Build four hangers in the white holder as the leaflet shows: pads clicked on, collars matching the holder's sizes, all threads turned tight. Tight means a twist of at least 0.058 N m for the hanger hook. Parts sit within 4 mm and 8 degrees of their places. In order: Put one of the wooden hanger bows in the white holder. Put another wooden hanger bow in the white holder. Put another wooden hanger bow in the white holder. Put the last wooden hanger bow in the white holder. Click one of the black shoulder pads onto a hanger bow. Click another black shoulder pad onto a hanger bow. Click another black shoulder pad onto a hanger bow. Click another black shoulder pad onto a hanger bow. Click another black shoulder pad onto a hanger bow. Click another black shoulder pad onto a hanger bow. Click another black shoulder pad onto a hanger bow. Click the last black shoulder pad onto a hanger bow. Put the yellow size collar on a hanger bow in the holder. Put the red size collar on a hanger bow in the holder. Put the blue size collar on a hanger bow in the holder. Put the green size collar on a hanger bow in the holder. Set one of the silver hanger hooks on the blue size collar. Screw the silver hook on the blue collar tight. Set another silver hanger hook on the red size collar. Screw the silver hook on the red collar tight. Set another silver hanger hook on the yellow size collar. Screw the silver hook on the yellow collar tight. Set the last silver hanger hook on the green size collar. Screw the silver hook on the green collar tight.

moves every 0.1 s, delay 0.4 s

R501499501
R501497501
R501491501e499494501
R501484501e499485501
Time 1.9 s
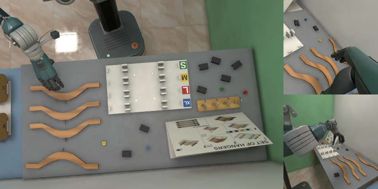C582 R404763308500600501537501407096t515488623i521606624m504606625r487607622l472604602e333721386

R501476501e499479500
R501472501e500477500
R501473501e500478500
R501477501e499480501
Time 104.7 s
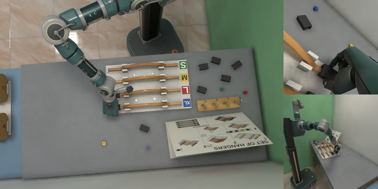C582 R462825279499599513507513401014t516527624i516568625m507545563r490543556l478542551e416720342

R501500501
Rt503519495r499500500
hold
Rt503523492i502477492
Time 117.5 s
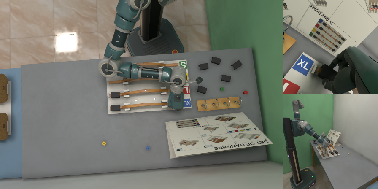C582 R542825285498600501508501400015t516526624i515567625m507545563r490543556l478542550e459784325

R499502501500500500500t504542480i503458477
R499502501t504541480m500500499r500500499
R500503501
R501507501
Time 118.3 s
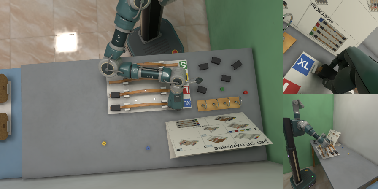C582 R542827285498600500507501400014t516527624i515567625m507545563r490543556l478542551e459784325

R500500501
R500497501501497501500
R500494502500495501500
R500493502500502500500
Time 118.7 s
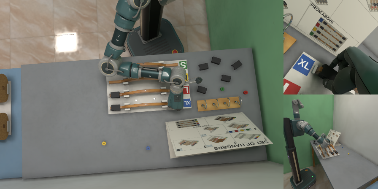C582 R542827285498600500507500400014t516527624i515567625m507545563r490543556l478542551e459784325

R500494502500510500500e507501498
R501497501500506500500e504500498
R501499501500498500500
R500500502500496500500
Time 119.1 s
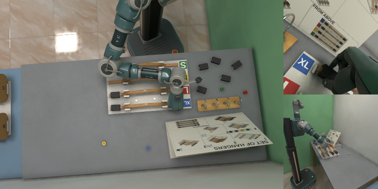C582 R542826285497600501511501401014t517527624i515567625m507545563r490543556l478542551e459784325

hold
hold
R500499501
R500500501t503533487i506467486
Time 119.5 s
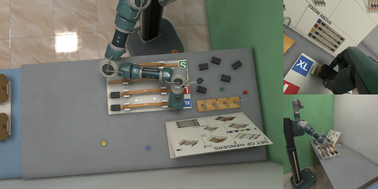C582 R542825285498600501506501400014t515527624i515567625m507545563r490543556l478542551e460784324

R500503501t501512497i502488497
R501505501t500499500i500501500
R501504501t500499500i500501500
Rt500499500i500502500
Rt500499500i500502500
R500499501t500494500i500505500m500499502r500499501l500499501
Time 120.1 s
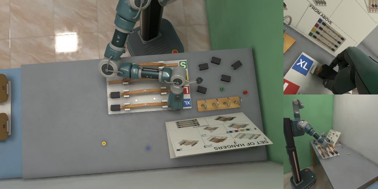C582 R542825285498600501507501400015t515526624i515567625m507545563r490543556l478542551e459784324

R500495501t500490500i500509500m500499505r500499502l500500503
R501489501t500492500i500507500m500499506r500498506l501498505
R503480501t500496500i500503500m500500506r500499504l501499503
R507474502m500500506r500497504l501498504
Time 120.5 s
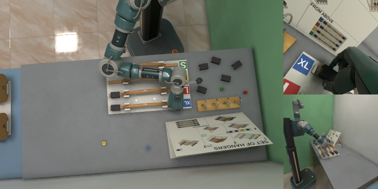C582 R542827285498600501507501400019t515524624i515570625m507545563r490543556l478542551e459784325

R519472504500499500500t500501500m500500505r500498503l501499504
R533474505r500499503l501499503
R545479507500498500500r500500502e544501485
R553483509500497500500l500500501e551500486
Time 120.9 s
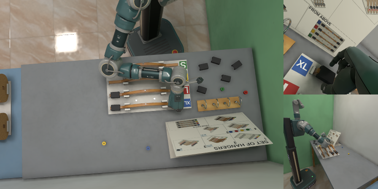C582 R542822285498600501507501400031t515515624i515578625m507544569r490541561l478540556e460783324

R555486511499496500500m500500501r500501501e553499489
R555487513499496500500r500501501
R554489517500495500500r500501501
R554493520500494500500r500500501
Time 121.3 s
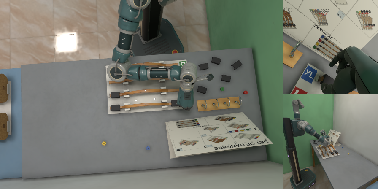C582 R554812287498600501508501400030t515516624i515577625m507544573r490539564l479539559e473783319

R552499525500492500500
R550503529500491499500e540498507
R547507533499491499500e535499510
R544509537499491499500e533501513
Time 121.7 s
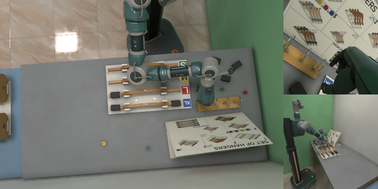C582 R577807292498600501514501401029t515516624i515577625m507544574r490540565l479539560e495783316

R540511541500490499500e530503515
R537511544500489499500
R534511546500488499500
R532511549500487499500e524494508
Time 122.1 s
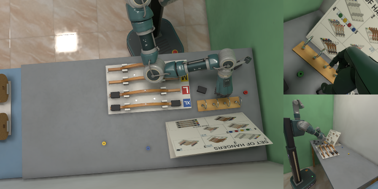C582 R598807303498600500526501403029t515516624i515577625m507544574r491540566l479539560e512782319

R529511549500488499500e523482498
R525511545500488499500e523476495
R519515536500491499500e519479496
R513518525500493500500e513488500
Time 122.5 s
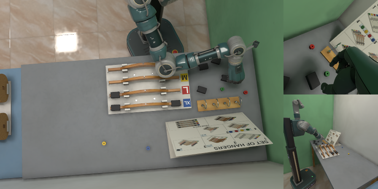C582 R613812321499600500541500409029t515516624i515577625m507544574r491540566l479539560e524784327

R507516513e506498503
R502512505e500503503
hold
R499502501
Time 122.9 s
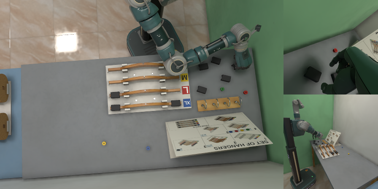C582 R624817340500600499555499417029t515516624i515577625m507544574r491540566l479539560e534776326

hold
hold
R501503498
R503508496501500499500
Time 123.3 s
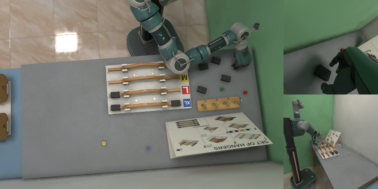C582 R626823343499600499558500418029t515516624i515577625m507544574r491540566l479539560e536776327

R504513494
R504516493
R502516496
R500515499
